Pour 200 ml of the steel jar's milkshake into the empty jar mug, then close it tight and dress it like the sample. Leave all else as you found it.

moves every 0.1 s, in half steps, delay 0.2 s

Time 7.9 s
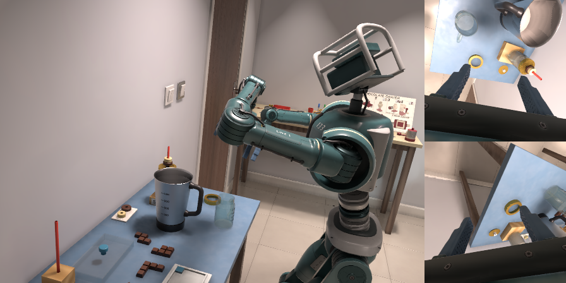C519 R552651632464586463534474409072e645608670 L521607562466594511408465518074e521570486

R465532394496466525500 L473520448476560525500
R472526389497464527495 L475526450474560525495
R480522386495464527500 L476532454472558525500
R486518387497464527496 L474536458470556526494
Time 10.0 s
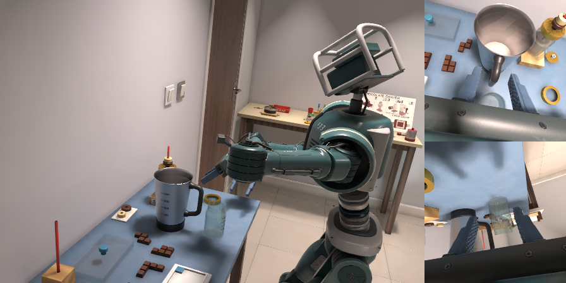C519 R540664577462564434587500450058e624642652 L506634536432571521529500596045e527582452

R450500458502478502500
R455498463502480502500
R469498473500486500500
R485500486
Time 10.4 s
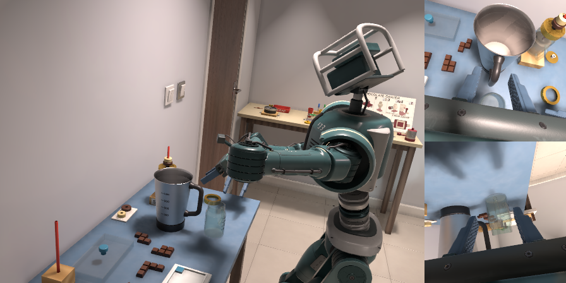C519 R532664570470564430592500461058e612644646 L506634536432571521529500596045e527582452

R495500497500498500500
hold
hold
R498502490500502500494
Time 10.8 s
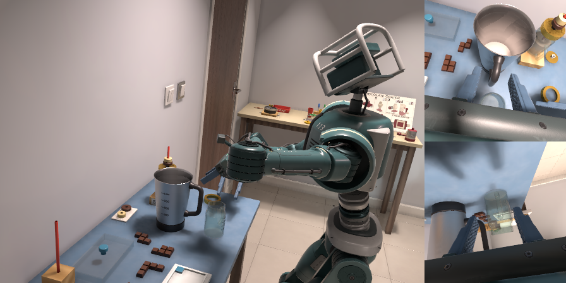C519 R528663567475564428595500467058e605644643 L506634536432571521529500596045e527582453

R496506476500504500484
R491512459500508500500
R487516448500512500487
R485518440498514500500
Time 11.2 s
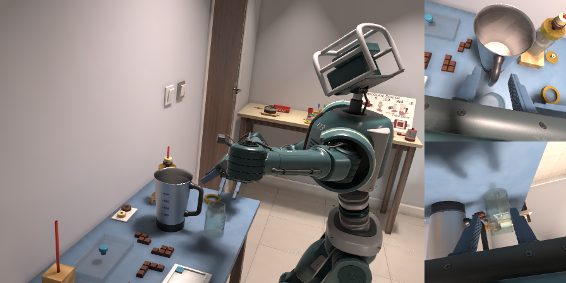C519 R527664564474564428594500466043e604645642 L506634536432571521529500596045e527582452

R483520440500512500491
R485518452500508500500
R490514465500506502500
R495512481
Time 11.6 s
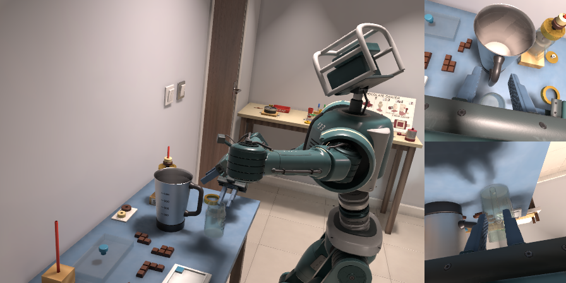C519 R524668552468564430591500458024e601649634 L506634536432571521529500596045e527582452

R496508491
hold
hold
R500500500500500500476
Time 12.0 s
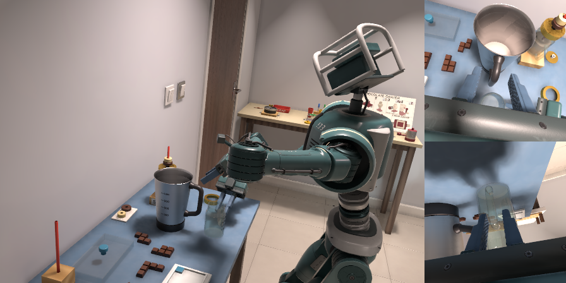C519 R522671547466564432590500456024e599650629 L506634536432571521529500596045e527582452

hold
hold
hold
hold
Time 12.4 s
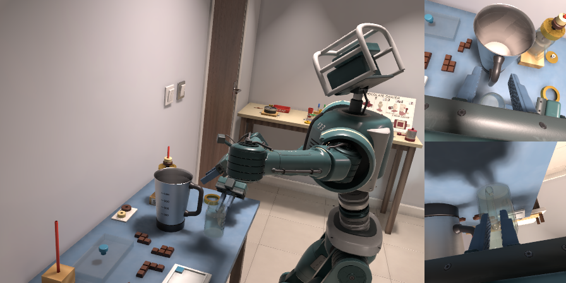C519 R522671547466564432590501456012e599650629 L506634536432571521529500596045e527582452

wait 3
L496510501
L491522504500502500496
L483540507
L477556510500502500496
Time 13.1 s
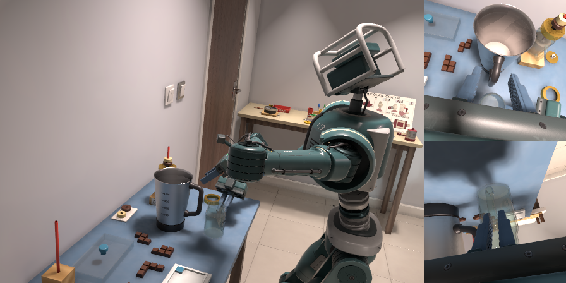C519 R522671547466564432590500455011e599650629 L506635536432571521529500596045e527582453

L473568511
L472572513500500500495
L472572513
L472564511500502502496
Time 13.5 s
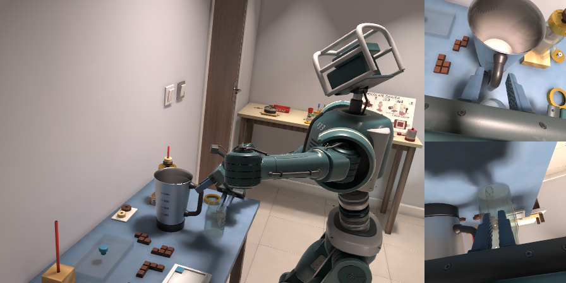C519 R522671547466564432590500455011e599650629 L501646539433571521530500595037e526588455

L477550508
L481534507
L487520504
L492510503
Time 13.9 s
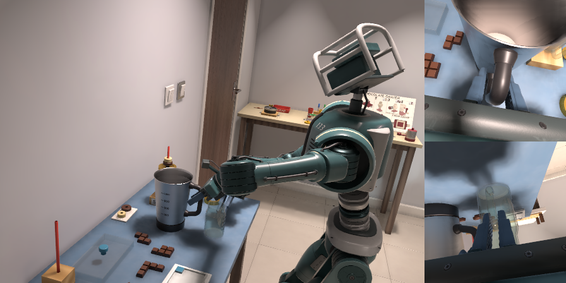C519 R522671547466564432590500456011e599650629 L496660541432570522531500595028e525595458

hold
L498502500500500500497
L498500500500500500472
hold
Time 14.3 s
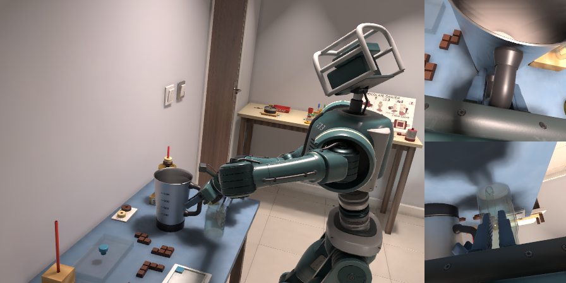C519 R522671547466564432590500455011e599650629 L494663542432570522531500595028e524597460

hold
hold
hold
hold
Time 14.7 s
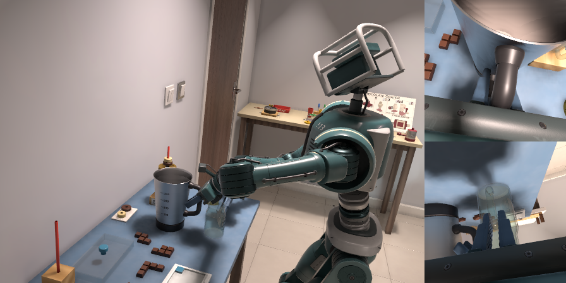C519 R522671547466564432590500456011e599650629 L494663542433571522531500595017e524597459

R503500508
R507500515
R510498531
R514498542
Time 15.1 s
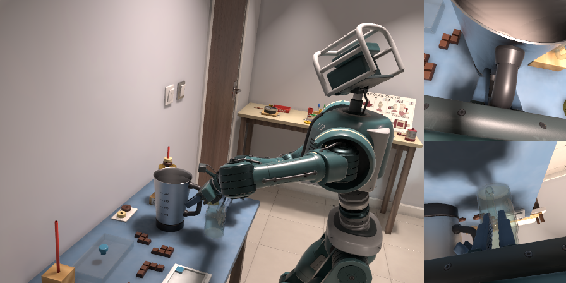C519 R522671548466564431590500456011e600650630 L494663542433571522531500595017e524597459

R517498550
R519498549
R517500550
R514500546498500500500
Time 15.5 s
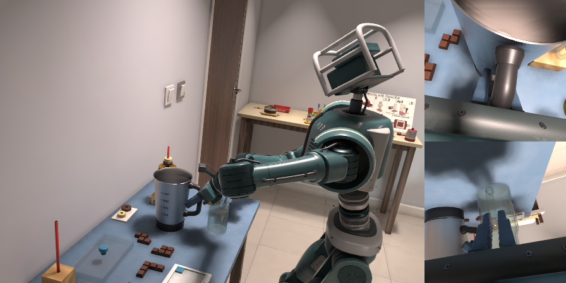C519 R525671556466565432590500456011e604649636 L494663542433571522531500595017e524597459

R512500534
R508500523
R504500509
hold
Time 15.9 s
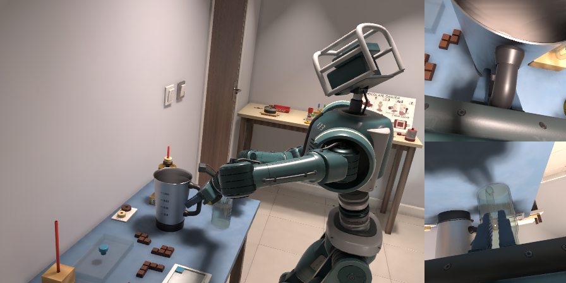C519 R529671565466564431590500456011e611647642 L494663542433571522531500595017e524597459

hold
L500490500
L500476500500500500500
L504450501500500498500e499464496
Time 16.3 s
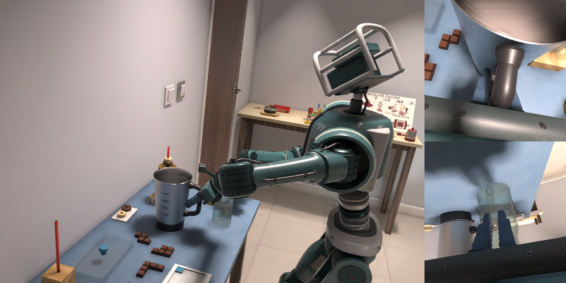C519 R529671566466564431590500456011e611647643 L494663542433571522531500595017e524597459

L509424503499500496500e499450494
L521402502497498492500
L531394503496498487500
L539394503497500484500
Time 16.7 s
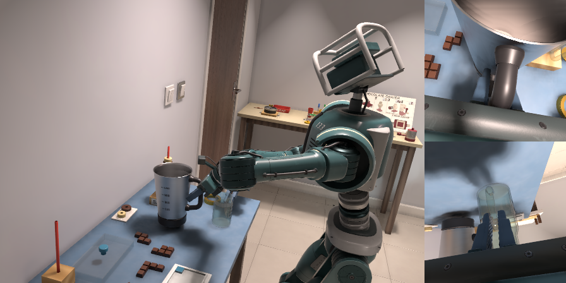C519 R529671566466564431590500456011e611646643 L495654542437575521531500595017e524590459

L549400503497500484500
L564406505495498483500
L574412507495498483500
L585426507497498482500
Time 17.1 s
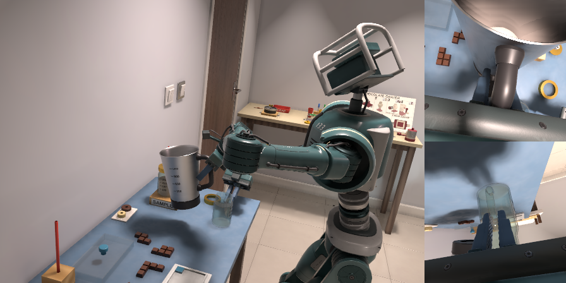C519 R529671566466564431590500456011e611646643 L503634542449584516530500595017e525578458

L594438506497498482500e504456524
L603452508495500481500e502458532
L609466509495500481500e501462538
L611484509495498481500e497472543
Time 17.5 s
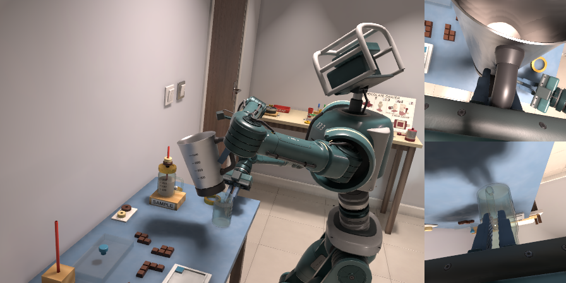C519 R529671566466564431590500456011e611646643 L521618543463592511529500596017e526568463

L613500508495498481500e494480548
L609520507495498481500e493488554
L603536506496498478500e491502554
L589552507496498478500e487518551
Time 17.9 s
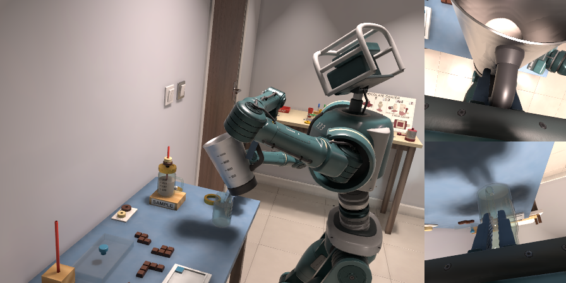C519 R529671566466564431590500456011e611647643 L545614544479598506528500596017e526562472

L570562506494498477500e486528545
L545556504492498475500
L519538505493498475500
L499514504493498473500
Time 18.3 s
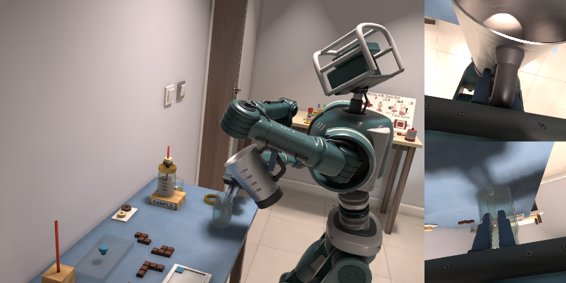C519 R529671566466564431590500456011e611647643 L564625545496600501527500596017e523565482

L487498504493498471500
L483490505493500473500
L483488505494500477500
L487488504497500482500
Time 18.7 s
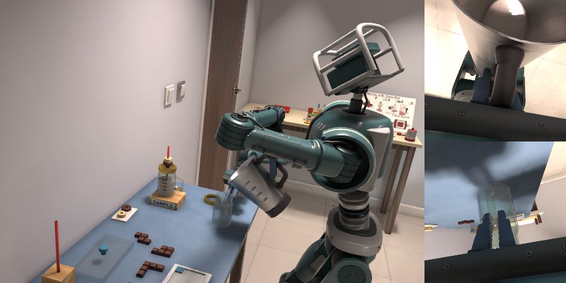C519 R529671566466564431590500456011e611647643 L565630546517598495526500597017e521574482

L492490503498500488500
L496494501
hold
L500496500
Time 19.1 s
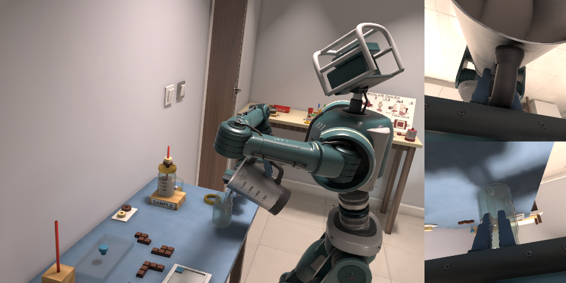C519 R529671566466564431590500456011e611647643 L562629547531595492526500596017e520578480

hold
hold
hold
hold
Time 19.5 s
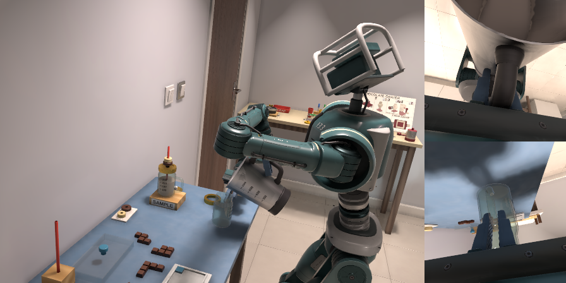C519 R529671566466564431590500456011e611647643 L562629547531595492526500596017e520578480

L498492500499498496500
L498490500499498492500
L496490501498500490500
L494492501498500490500
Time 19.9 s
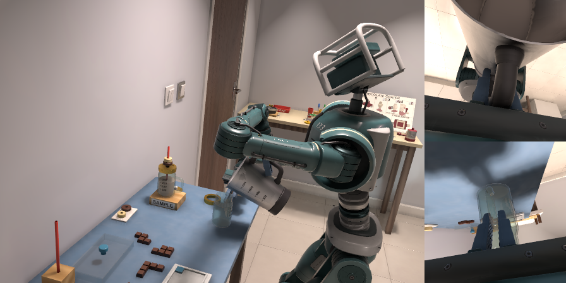C519 R529671566466564431590500456011e611647643 L562629547532594491526500597017e520578480

L494492501
L496492501499500494500
L496492501499500494500
L496494501497500494500
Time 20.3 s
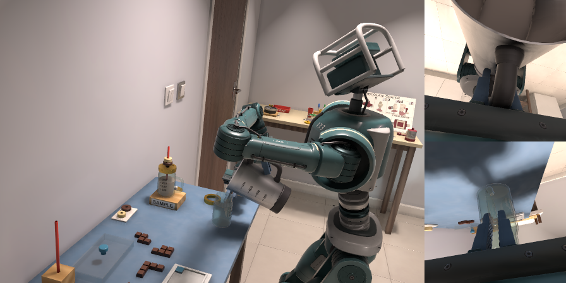C519 R529671566466564431590500456011e611647643 L561628547538592490526499597017e520580480

L496492501497500496500
L496492501499500494500e500498502
L496492501e502494498
hold
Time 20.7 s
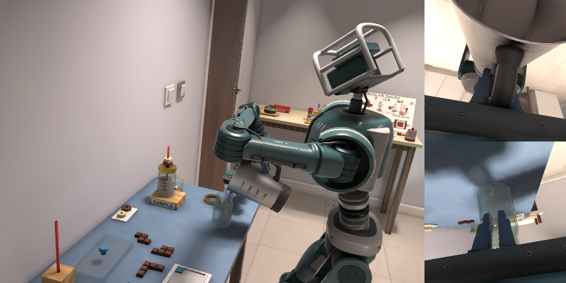C519 R529671566466564431590500456011e611647643 L560627547541591489526500597017e520580480

L498494500500500498500
hold
L498494500
L498494502500500498500
